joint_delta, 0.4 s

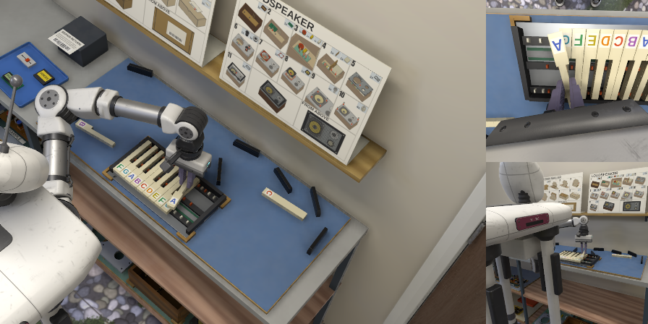R joints -53 104 72 118 63 99 95, 609 -68 68, -10 -2 -99, -25 97 0, 11. Torso joints 447. Base. Camera -78 -715 1480, 48 33 -81, 65 -76 7

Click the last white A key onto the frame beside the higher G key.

R551501507502501502593489 T501 B500500500
